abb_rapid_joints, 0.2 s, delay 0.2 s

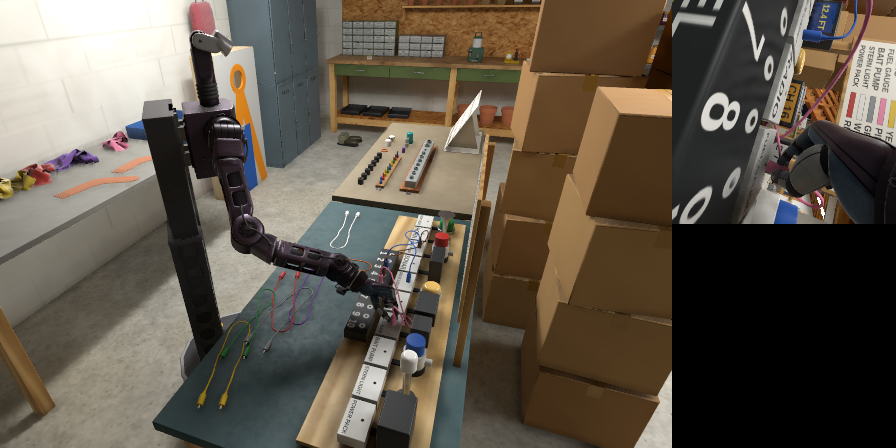R joints -10 51 6 69 -17 -25 15, 385 -656 64, 3 -84 -54, 100 0 5, 0, tips 12 32 103, 13 50 105, 6 38 52, -8 36 47, -19 35 43. Torso joints 743. Base. Camera -36 -1387 838, 30 81 -50, 94 -35 -2
MoveAbsJ [-10.0,51.1,6.4,68.8,-17.2,-24.7,14.7], vmax, fine, tool0;
g_MoveTo 0.0;
Set_thumb [12.2,32.1,103.2];
Set_index [13.1,50.5,104.9];
Set_middle [5.8,37.6,52.5];
Set_ring [-8.3,36.2,46.8];
Set_little [-18.7,35.0,42.6];
Set_torso [743.5];
Set_base [0.0,0.0,0.0];

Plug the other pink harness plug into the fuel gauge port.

MoveAbsJ [-9.3,50.2,6.3,66.4,-18.1,-23.1,14.9], vmax, fine, tool0;
Set_thumb [16.4,51.7,94.1];
Set_index [17.0,27.9,94.6];
Set_middle [5.8,37.6,52.3];
Set_ring [-8.4,36.3,46.5];
Set_little [-18.5,35.0,42.7];
Set_base [0.1,0.1,0.0];
